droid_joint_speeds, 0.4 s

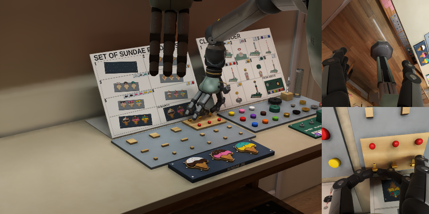R joints 50 78 -97 48 -46 25 31, 304 -760 30, 3 4 -100, 78 62 5, 6, tips 0 -13 129, 23 92 137, 0 11 131, -23 91 138. L joints 153 32 -127 114 -72 47 -108, 449 185 507, 0 0 -100, 0 -100 0, 126, tips 0 76 145, 23 -74 147, 0 -74 147, -23 -74 147. Torso joints 812. Base. Camera 434 1120 765, 3 -93 -36, -100 -4 4

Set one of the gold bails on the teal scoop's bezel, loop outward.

[0.08, 0.08, 0.03, 0.10, -0.11, -0.06, -0.04, 1.00, 0.000, 0.000, 0.000, 0.000, 0.000, 0.000, 0.000, 0.000, 0.000, 0.000, 0.000, 0.000, 0.00, 0.00, 0.00, 0.00, 0.00, 0.00, 0.00, 0.00, 0.000, 0.000, 0.000, 0.000, 0.000, 0.000, 0.000, 0.000, 0.000, 0.000, 0.000, 0.000, 0.000, 0.000, 0.000, 0.000]
